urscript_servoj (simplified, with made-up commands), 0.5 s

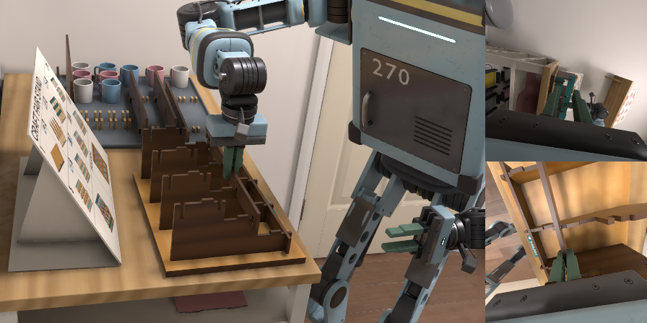R joints 90 38 -81 107 75 -92 6, 453 -165 105, -1 -1 -100, 88 -48 0, 5. L joints 54 50 -117 122 -83 -77 26, 308 139 51, 90 -43 1, -1 1 100, 24. Torso joints 463. Base. Camera 1312 583 724, -68 -57 -46, -68 72 12
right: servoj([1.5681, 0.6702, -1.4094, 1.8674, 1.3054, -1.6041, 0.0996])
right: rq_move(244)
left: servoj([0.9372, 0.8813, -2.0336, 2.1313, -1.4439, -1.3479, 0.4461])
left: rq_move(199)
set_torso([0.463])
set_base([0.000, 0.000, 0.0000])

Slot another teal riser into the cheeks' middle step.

right: servoj([1.5448, 0.6673, -1.4208, 1.8577, 1.2796, -1.5824, 0.0954])
right: rq_move(255)
